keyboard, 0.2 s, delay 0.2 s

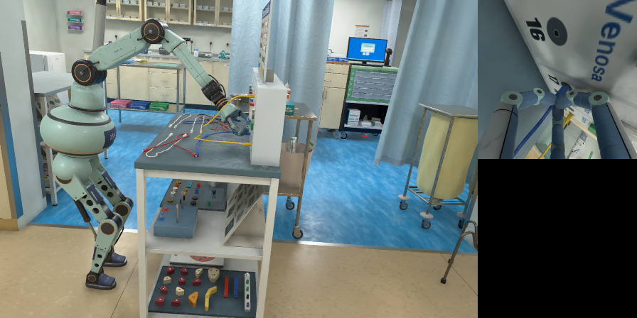R 54 405 1507, 63 63 -46, 29 -74 -60, 1, tips 0 -11 133, 4 2 129, -8 6 134. Base. Camera 1336, 2 33 94, 100 -7 0

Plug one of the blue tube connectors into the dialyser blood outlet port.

> d1 x1
